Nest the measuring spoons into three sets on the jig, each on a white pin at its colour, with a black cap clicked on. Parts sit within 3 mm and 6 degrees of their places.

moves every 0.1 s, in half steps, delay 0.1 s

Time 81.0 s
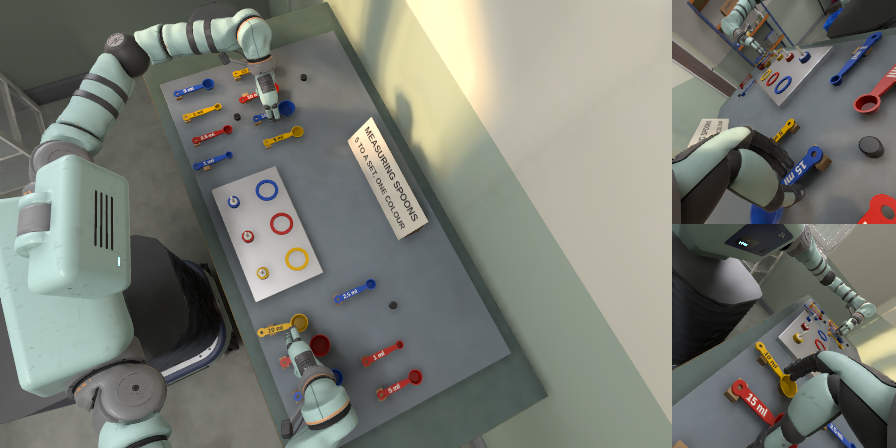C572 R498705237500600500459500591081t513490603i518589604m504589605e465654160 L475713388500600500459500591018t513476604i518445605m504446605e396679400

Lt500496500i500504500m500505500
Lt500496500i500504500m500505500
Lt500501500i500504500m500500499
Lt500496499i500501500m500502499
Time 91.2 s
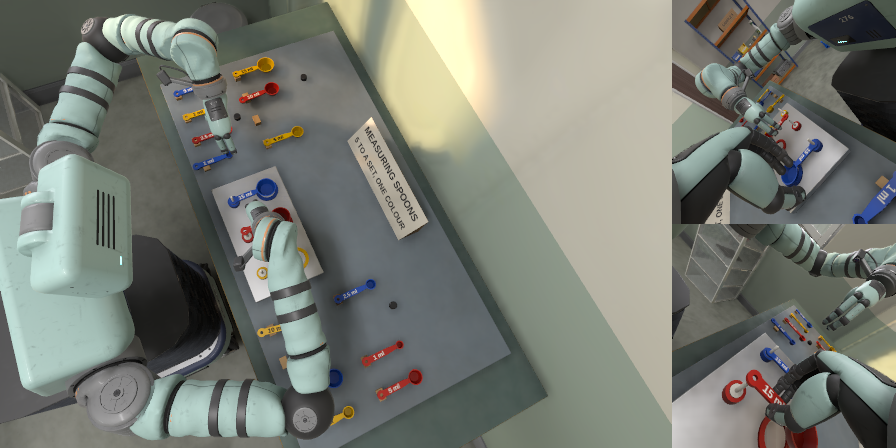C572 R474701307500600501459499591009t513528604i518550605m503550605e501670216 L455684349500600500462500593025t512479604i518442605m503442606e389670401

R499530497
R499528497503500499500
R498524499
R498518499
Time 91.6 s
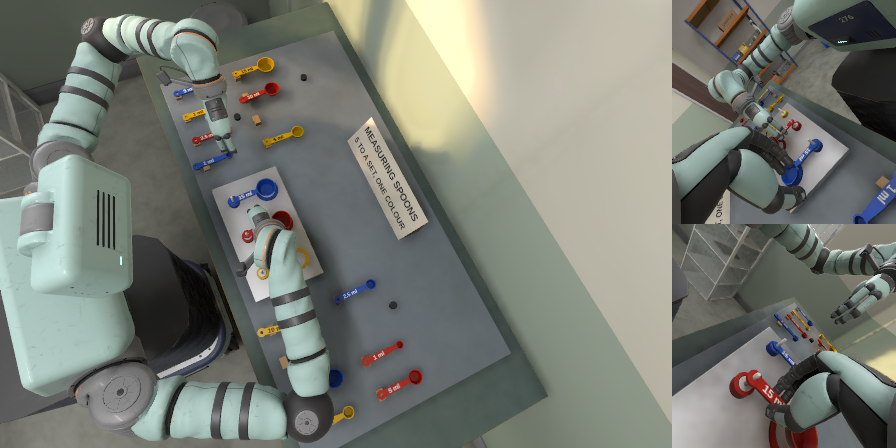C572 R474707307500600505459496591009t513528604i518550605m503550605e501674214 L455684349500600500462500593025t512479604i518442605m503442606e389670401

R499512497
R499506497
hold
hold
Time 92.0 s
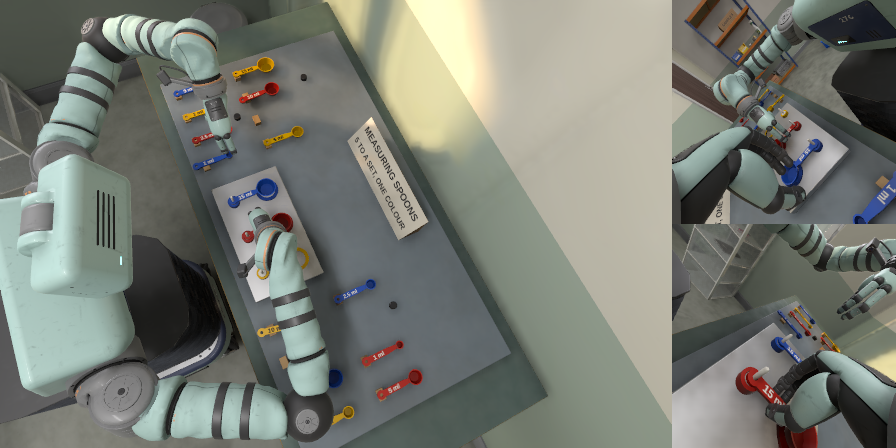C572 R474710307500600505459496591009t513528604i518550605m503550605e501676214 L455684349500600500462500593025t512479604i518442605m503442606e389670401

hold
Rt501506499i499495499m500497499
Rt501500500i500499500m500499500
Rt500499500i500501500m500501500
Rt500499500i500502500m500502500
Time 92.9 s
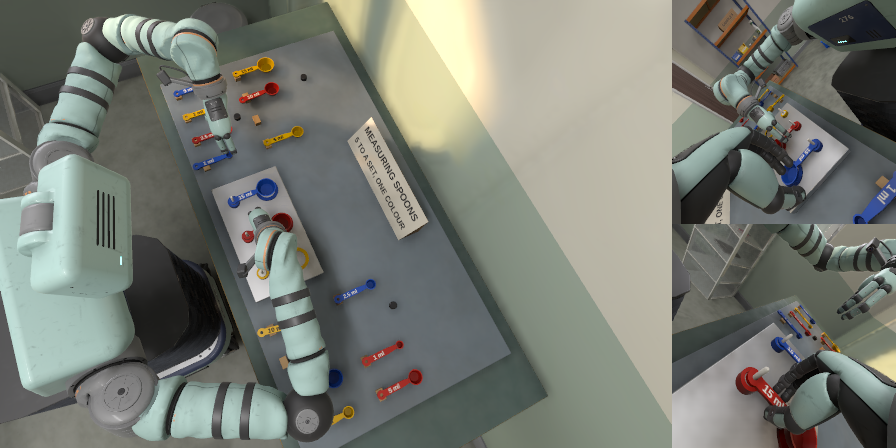C572 R474710307500600505459496591016t513525604i518553606m503554605e501676214 L455684349500600500462500593025t512479604i518442605m503442606e389670401

hold
hold
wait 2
R498490499
R498478499
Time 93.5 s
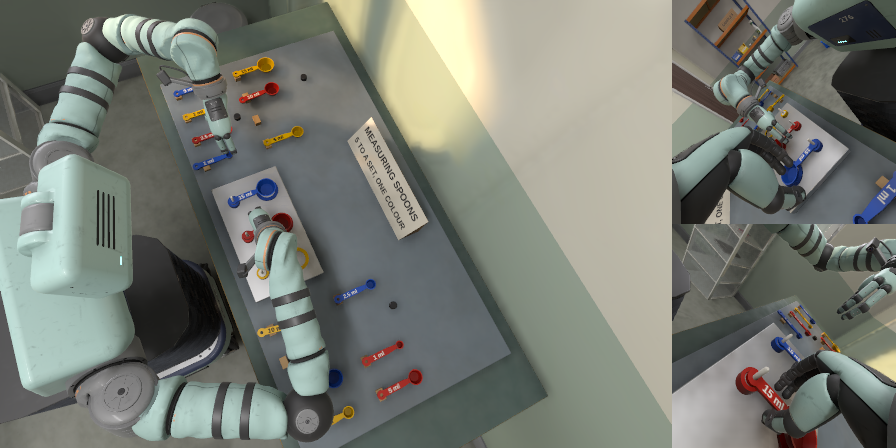C572 R474710307500600505459496591024t513521604i518558606m503558605e501676214 L455684349500600500462500593025t512479604i518442605m503442606e389670401

R501458490
R509438474
R520432450498500499500
R531440426497500501500
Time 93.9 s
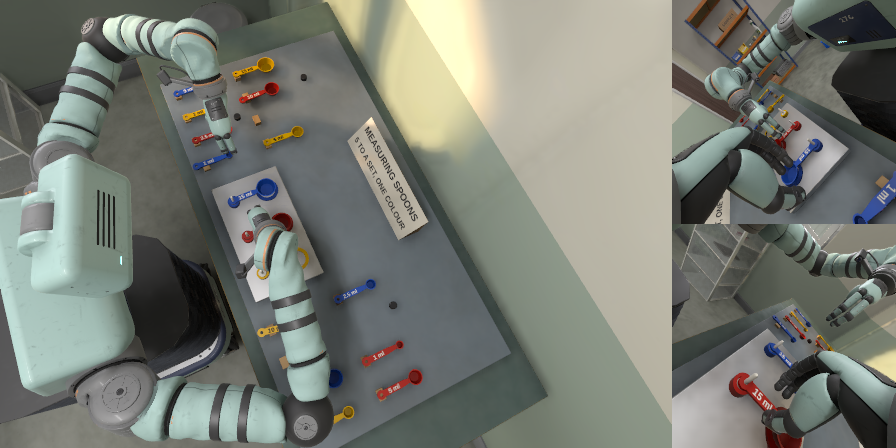C572 R475704306500600505460496591025t513521604i518558606m503558605e501672212 L455684350500600500462500593025t512479604i518442605m503442606e389670401

R537452409496500501500
R541462402496500501500 L499496497
R542468400496498501500
R541470402496498501500
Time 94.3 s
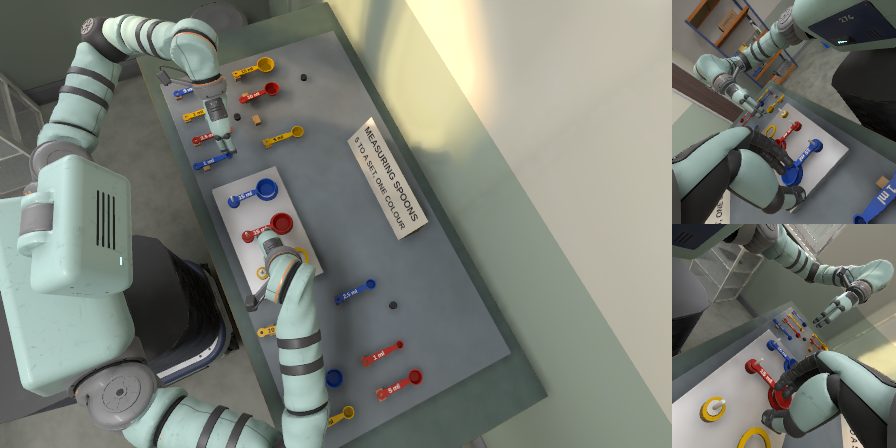C572 R484691287501600503460497591025t513521604i518558606m503558605e496666195 L455684349500600500462500593025t512479604i518442605m503442606e389670401

R537472414496500501500
R532478429
R523484447
R513488464
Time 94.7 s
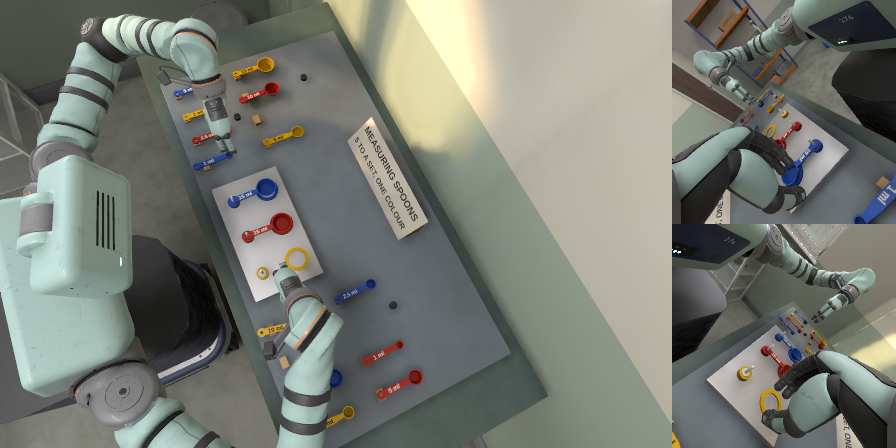C572 R492685268500600501459499591025t513521604i518558606m503558605e487662179 L455684349500600500462500593025t512479604i518442605m503442606e389670401

R505492480
R501496492
hold
hold
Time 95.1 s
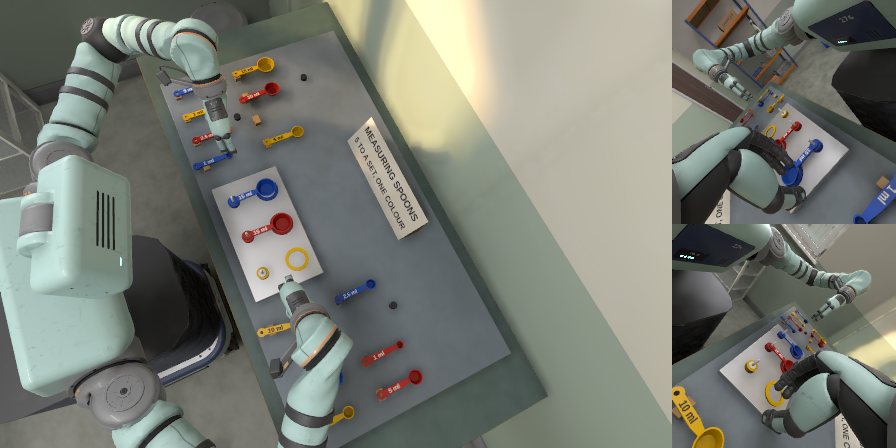C572 R494684263500600501459499591025t513521604i518558606m503558605e485661176 L455684349500600500462500593025t512479604i518442605m503442606e389670401

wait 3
R497498501
hold
hold
R498496499
hold
B504501500
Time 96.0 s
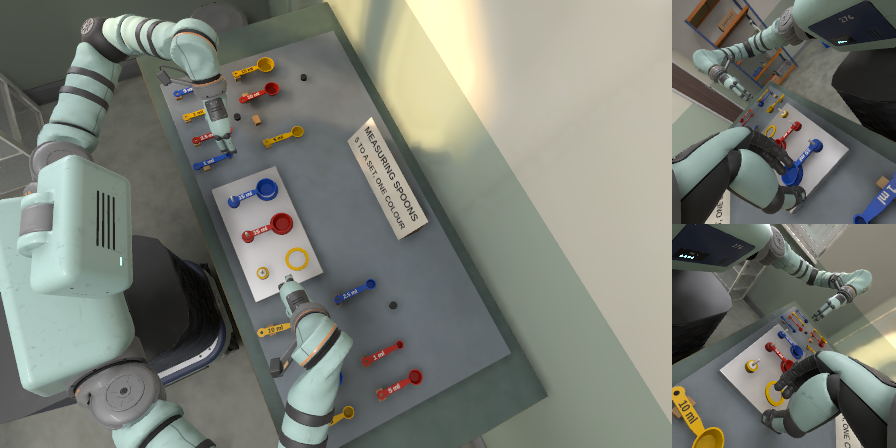C572 R494684263500600501459499591025t513521604i518558606m503558605e485661176 L455684349500600500462500593025t512479604i518442605m503442606e389670401

B513502499
B521504498
R505502504497500501500 B521504498
B512502498
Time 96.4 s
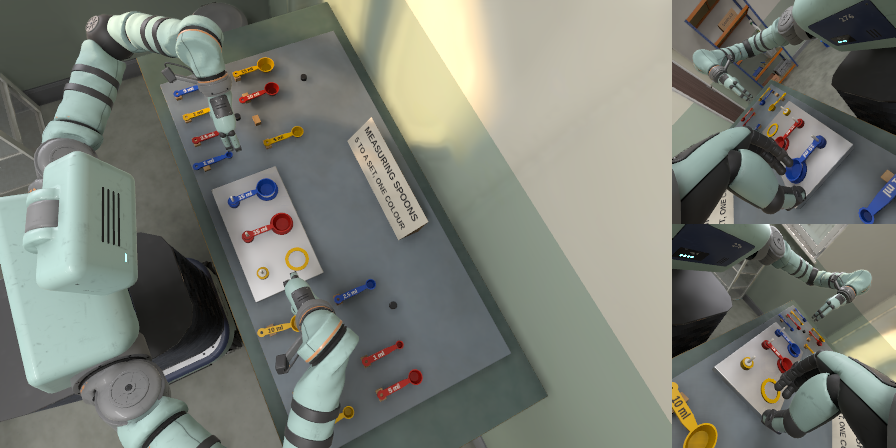C572 R496683264501600501459499591025t513521604i518558606m503558605e489661179 L457683351501600500462500593025t512479604i518442605m503442606e394670404

hold
hold
hold
hold
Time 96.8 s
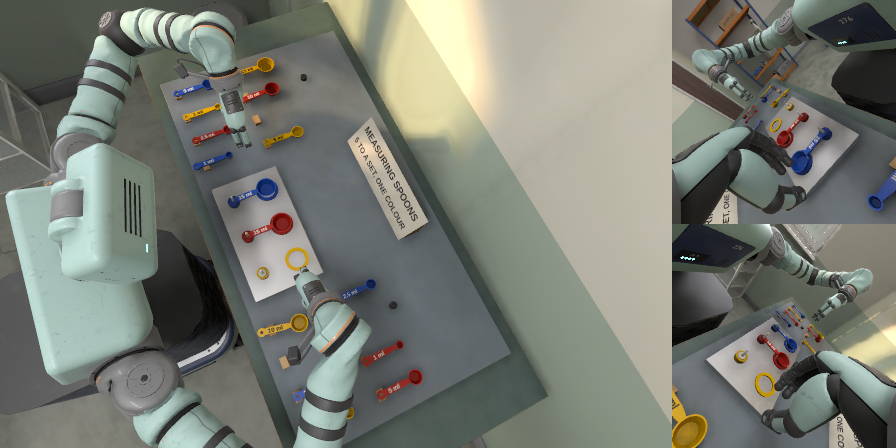C572 R501684267500600500460500592025t513521604i518558606m503558605e491661180 L462684354500600500463500593025t512479604i518442605m503442606e397670406

hold
hold
hold
hold
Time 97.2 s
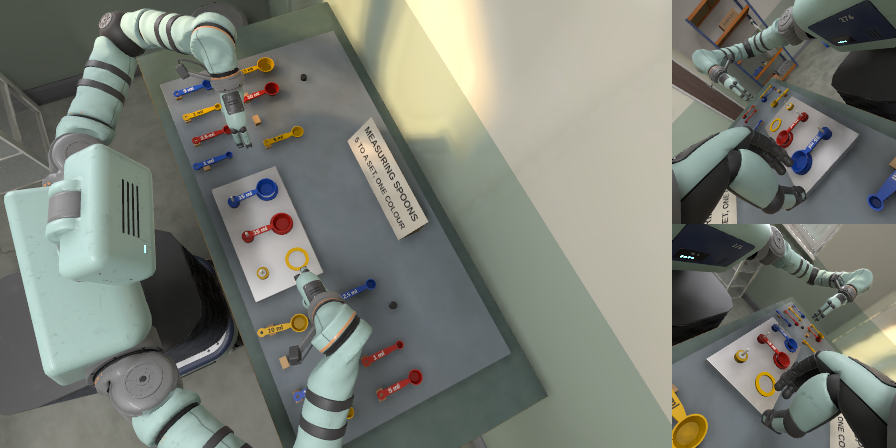C572 R501684267500600500460500592025t513521604i518558606m503558605e492661181 L463684354500600500463500593025t512479604i518442605m503442606e397670406

hold
R503498491 L499500510
R507498479 L498502525
R513496464 L496506547
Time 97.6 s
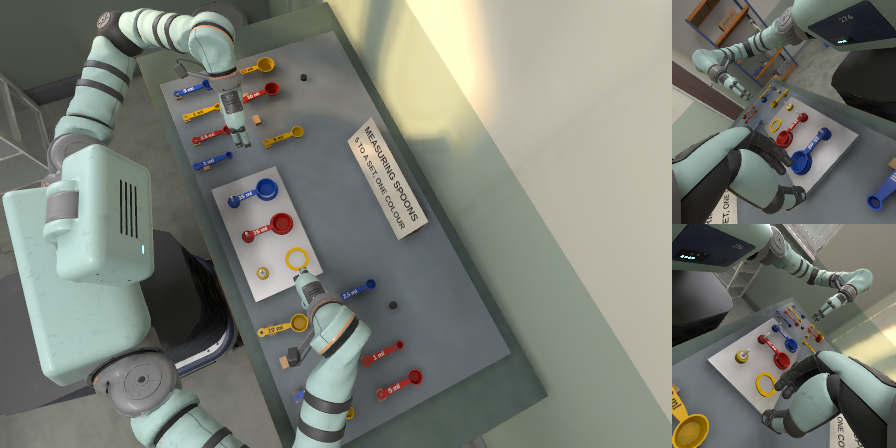C572 R501684266500600500460500592025t513521604i518558606m503558605e491661180 L462684354500600500463500593025t512479604i518442605m503442606e396670406

R518496451 L495510568
R520496450 L495514585500498500500
R518498455 L495516596
R513498469 L493518602502498501500
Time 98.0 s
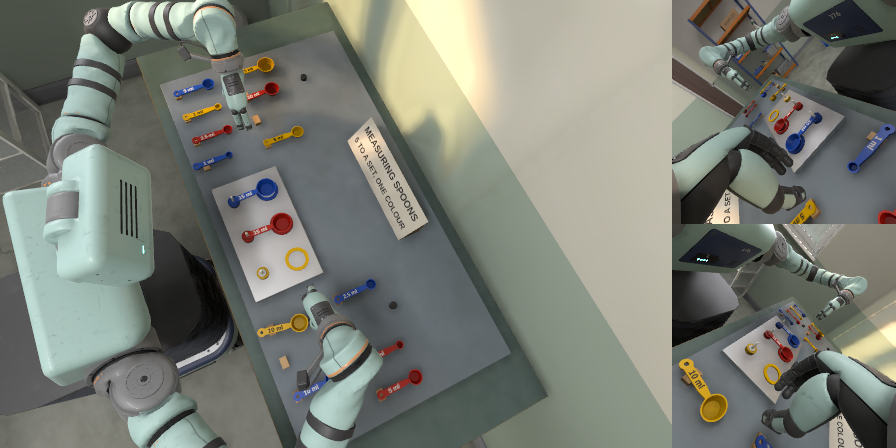C572 R505684257500600500460500592025t513521604i518558606m503558605e485659174 L462687369500600499462501593025t512479604i518442605m503442606e389669406

R505498480 L493518604
R501496490 L493518602502498501500
L494518600
R498498499 L496518600502498501500
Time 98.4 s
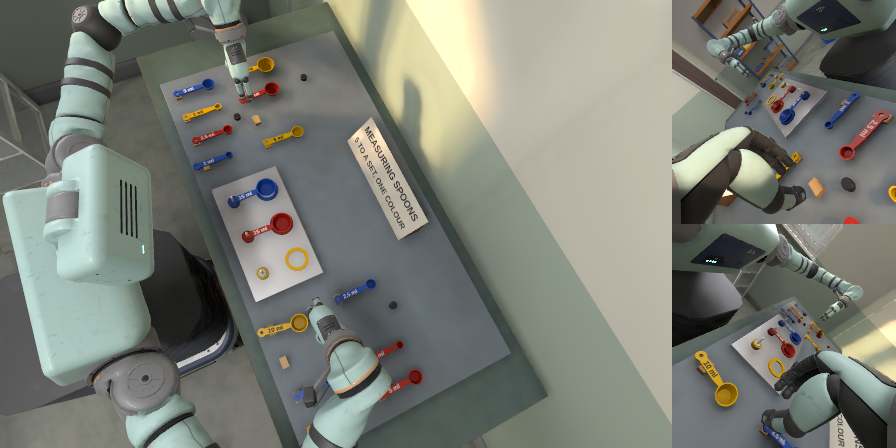C572 R507684252500600500460500592025t513521604i518558606m503558605e483659172 L461691388500600499461501592025t512479604i518442605m503442606e385668406

L496520600
L495528592502498501500
L495536579
L496544558504498501500
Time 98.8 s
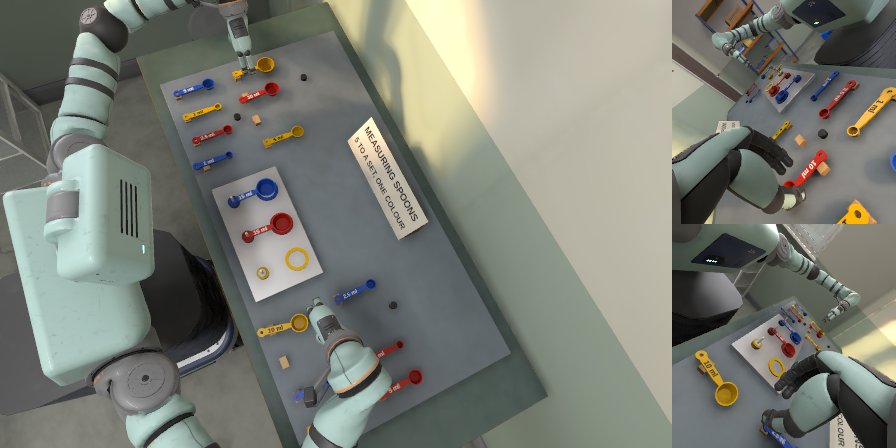C572 R508684252500600500460500592025t513521604i518558606m503558605e483659172 L460697413500600499460501592025t512479604i518442605m503442606e389669406

L497544533
L498534512
L499520502
L499508497
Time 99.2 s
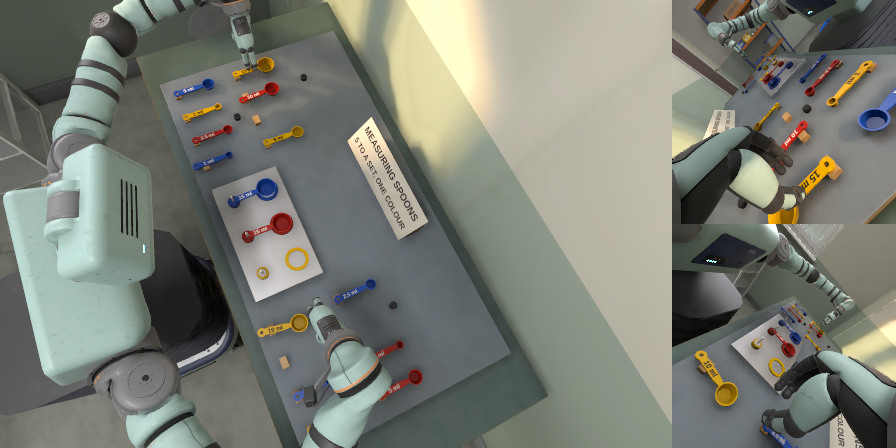C572 R507684252500600500460500592025t513521604i518558606m503558605e483659172 L459706422500600500459500591025t512479604i518442605m503442606e392672406

L499500497
hold
hold
L499506497
L499514497
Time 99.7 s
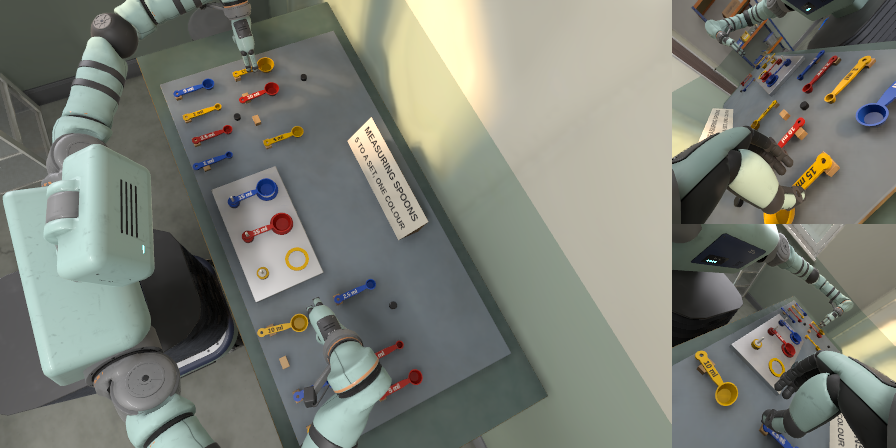C572 R507684252500600500460500592025t513521604i518558606m503558605e483659172 L459708422499600500459500591025t512479604i518442605m503442606e392673407

L497520497
L497520497
L498514499
L498506499
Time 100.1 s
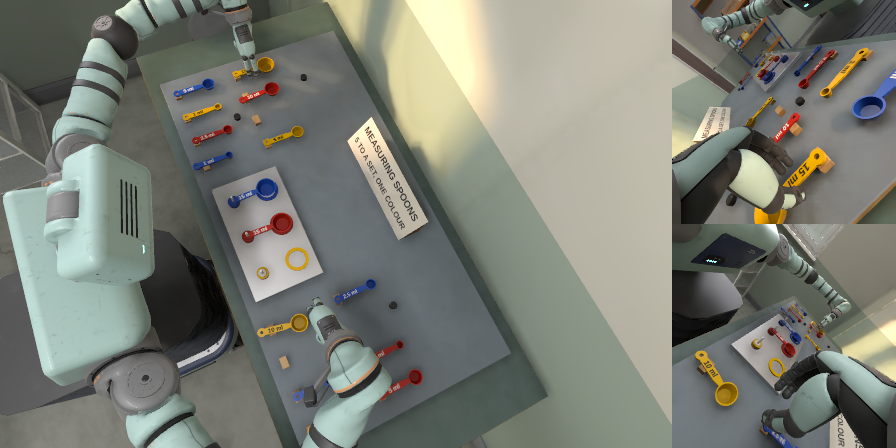C572 R507684252500600500460500592025t513521604i518558606m503558605e483659172 L459712422499600500459500591025t512479604i518442605m503442606e391674407

L499502497
hold
hold
hold
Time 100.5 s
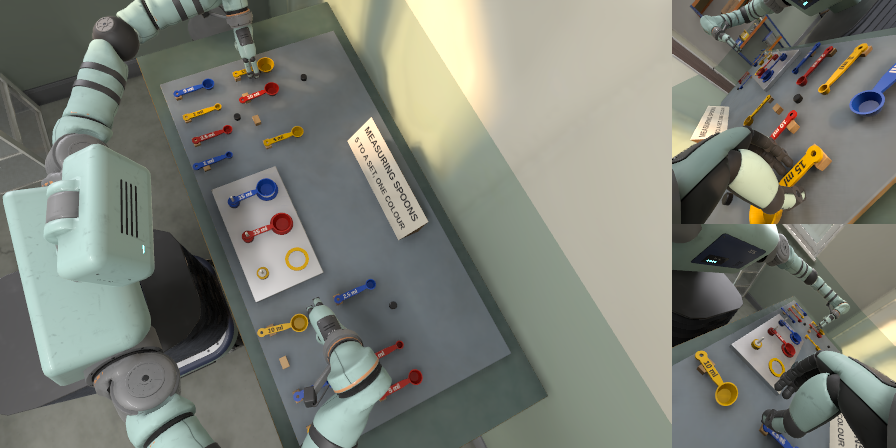C572 R507684252500600500460500592025t513521604i518558606m503558605e483659172 L459714422499600500459500591025t512479604i518442605m503442606e391675407

Lt500494500i500504500m500506499
hold
Li500505500m500506500
Lt500495500i500505500m500505500
Lt500496500i500505500m500505500
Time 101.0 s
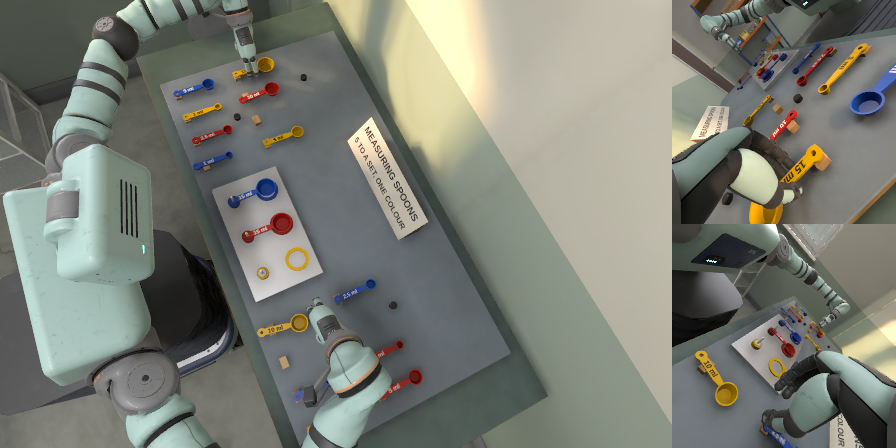C572 R507684252500600500460500592025t513521604i518558606m503558605e483659172 L459714422499600500459500591014t512474605i518447605m503448605e391675407

Lt500497500i500505500
Lt500497499i500501499m500501499
Lt501491497i500504498m501502498
Lt502486495i500506497m501504498
Lt501486495i499508497
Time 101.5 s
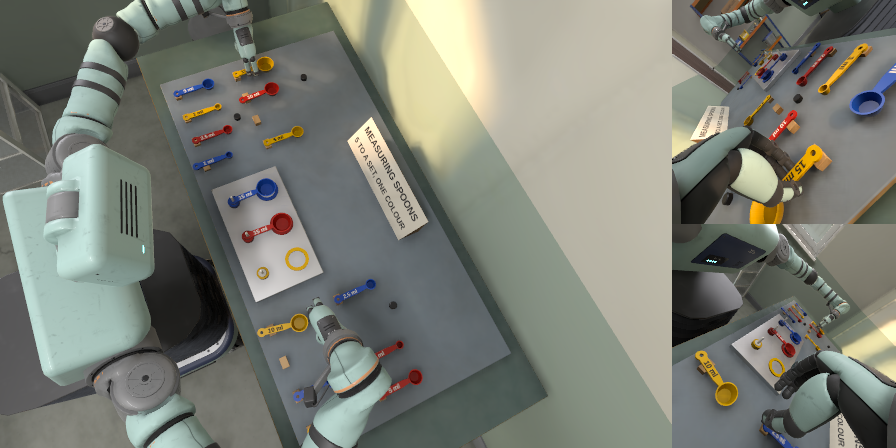C572 R507684252500600500460500592025t513521604i518558606m503558605e483659172 L459714422499600500459500591011t513473605i518449605m503450605e391675407

L497490497m500505498
L497478497
L498458493m500506498
L501436485
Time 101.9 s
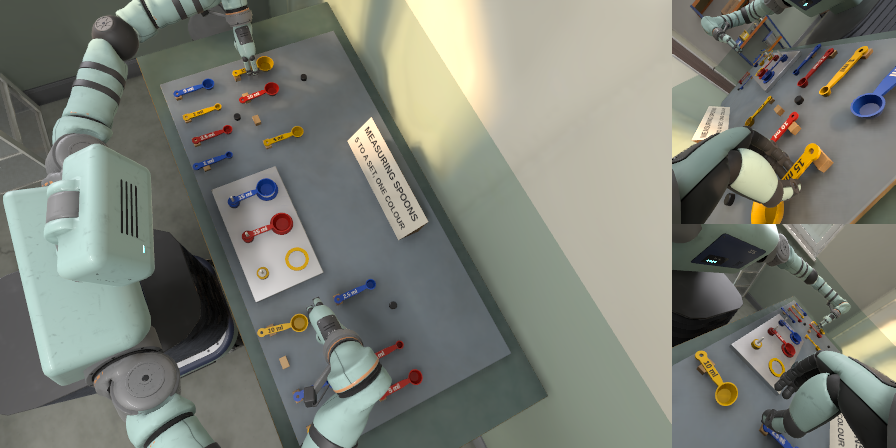C572 R507684252500600500460500592025t513521604i518558606m503558605e483659172 L459713422499600500459500591009t513471604i517449605m504449605e391674407

L506428464
L512436436
L516454414
L521474401
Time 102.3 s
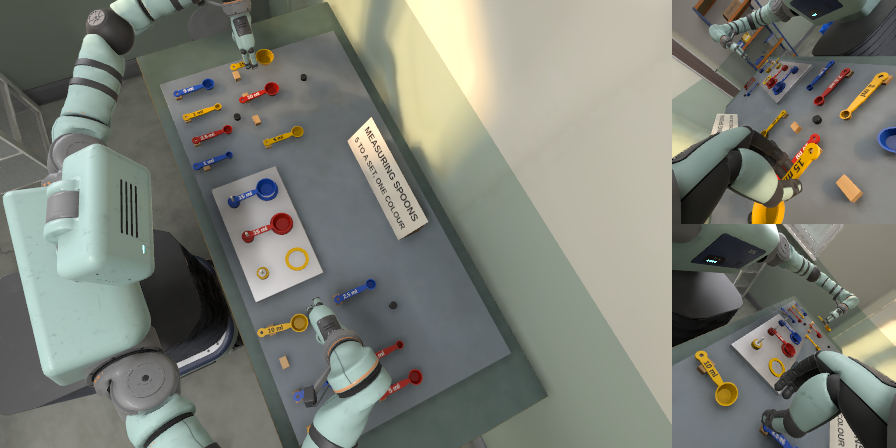C572 R507684252500600500460500592025t513521604i518558606m503558605e483658172 L461698414499600501459499591009t513471604i517449605m503450606e390669406

L523484394
L524488392
L524488392
L521486393
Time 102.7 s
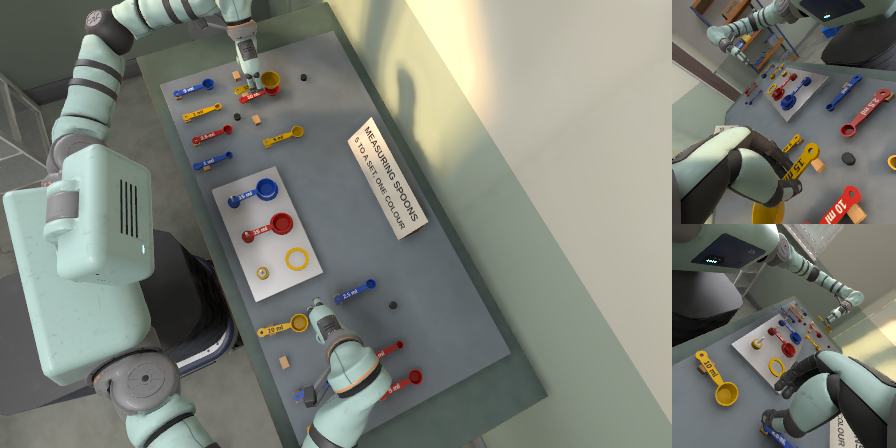C572 R507684252500600500460500592025t513521604i518558606m503558605e483659172 L467694392499600501459498591009t513471604i517449605m503450606e391671406

L523486394
L524488392
L524488392
L523488394
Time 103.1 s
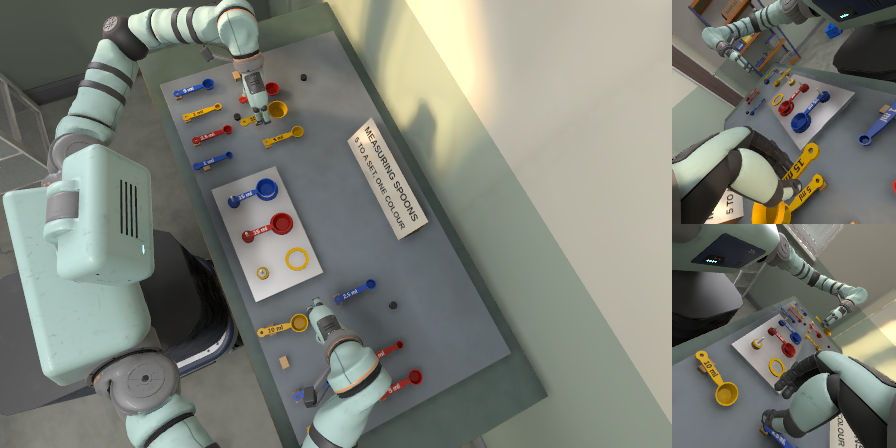C572 R507684252500600500460500592025t513521604i518558606m503558605e483659172 L472692369499600501459499591009t513471604i517449605m503450606e399674405

L524488392
L524486392
L523486394
L523488394
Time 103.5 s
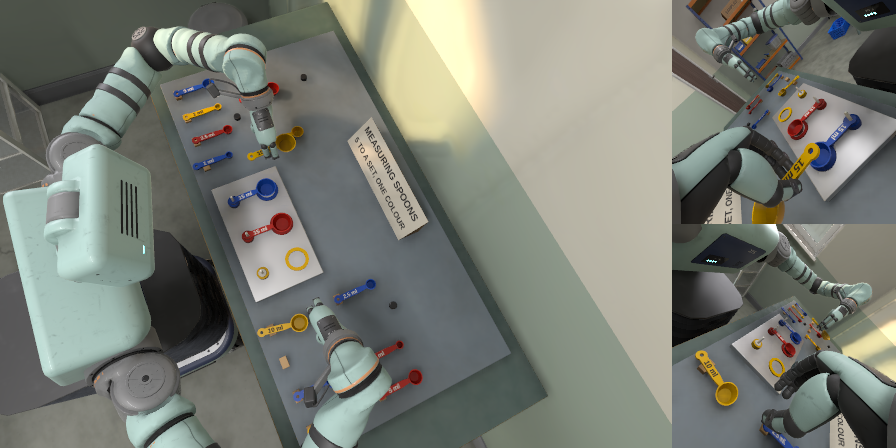C572 R508684252500600500460500592025t513521604i518558606m503558605e483659172 L478689346499600501459499591009t513471604i517449605m503450606e414676401

L524488392
L524488392
L523488394
L521486393
